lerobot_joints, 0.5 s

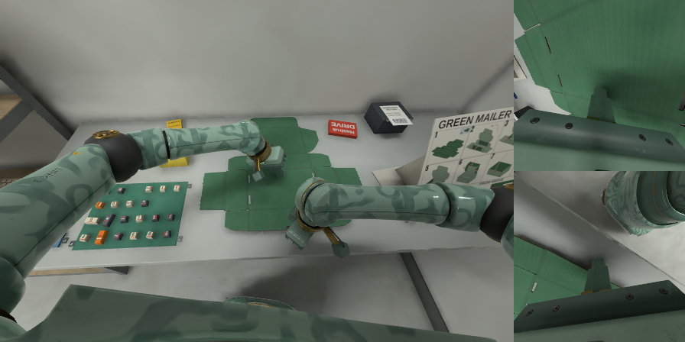R joints 67 31 -96 120 88 -102 69, 324 -93 18, 1 0 -100, -81 58 -1, 0. L joints 72 15 -92 69 100 -55 53, 531 -28 16, 8 -51 -86, 22 85 -48, 0. Torso joints 333. Base. Head 6 54. Camera 139 8 560, 58 6 -81, 11 -99 0
{"right_j1.pos": 67.2, "right_j2.pos": 31.3, "right_j3.pos": -96.5, "right_j4.pos": 119.8, "right_j5.pos": 88.2, "right_j6.pos": -101.9, "right_j7.pos": 69.2, "right_grip.pos": 0, "left_j1.pos": 72.2, "left_j2.pos": 15.0, "left_j3.pos": -91.6, "left_j4.pos": 69.4, "left_j5.pos": 100.2, "left_j6.pos": -54.6, "left_j7.pos": 52.6, "left_grip.pos": 0, "t1.pos": 333.5, "forward.pos": 0.0, "left.pos": 0.0, "turn_left.pos": 0.0, "pan.pos": 6.0, "tilt.pos": 54.1}

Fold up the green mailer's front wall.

{"right_j1.pos": 67.1, "right_j2.pos": 30.6, "right_j3.pos": -95.8, "right_j4.pos": 116.8, "right_j5.pos": 88.5, "right_j6.pos": -100.9, "right_j7.pos": 66.2, "right_grip.pos": 0, "left_j1.pos": 71.5, "left_j2.pos": 14.3, "left_j3.pos": -91.9, "left_j4.pos": 68.2, "left_j5.pos": 100.3, "left_j6.pos": -54.6, "left_j7.pos": 51.8, "left_grip.pos": 0, "t1.pos": 333.0, "forward.pos": 0.0, "left.pos": 0.0, "turn_left.pos": 0.0, "pan.pos": 6.0, "tilt.pos": 54.1}
